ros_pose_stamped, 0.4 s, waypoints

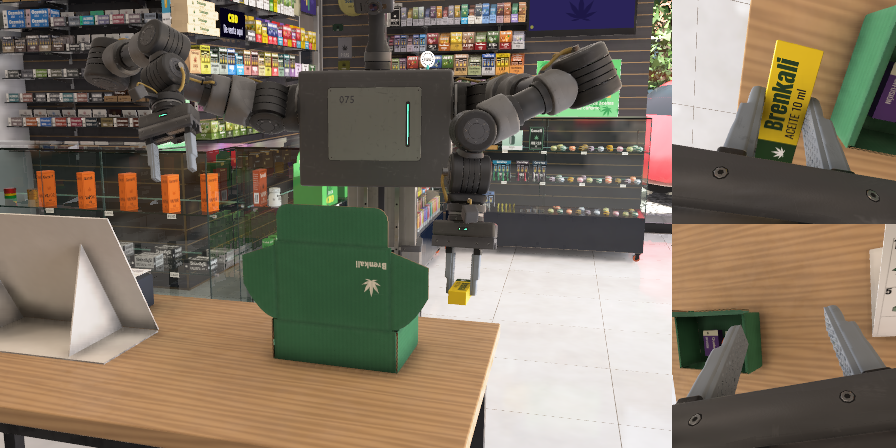R 499 -345 345, 48 22 -85, -2 -96 -26, 65. L 520 198 136, 21 -4 -98, -18 -98 0, 31. Base. Camera 1814 165 494, -97 -15 -18, -15 99 -1
right_pose: {position: {x: 0.4990, y: -0.3454, z: 0.3452}, orientation: {x: -0.961, y: 0.044, z: -0.244, w: 0.127}}
right_gripper: {position: 0.0649}
left_pose: {position: {x: 0.5200, y: 0.1981, z: 0.1361}, orientation: {x: 0.990, y: -0.091, z: 0.106, w: 0.011}}
left_gripper: {position: 0.0311}
base: {forward: 0.0000, left: 0.0000, turn_left: 0.000}

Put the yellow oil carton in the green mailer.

right_pose: {position: {x: 0.4997, y: -0.3466, z: 0.3446}, orientation: {x: -0.960, y: 0.044, z: -0.245, w: 0.127}}
left_pose: {position: {x: 0.5075, y: 0.0331, z: 0.1194}, orientation: {x: 0.990, y: -0.091, z: 0.103, w: 0.009}}
left_gripper: {position: 0.0274}
base: {forward: -0.0002, left: 0.0000, turn_left: 0.000}
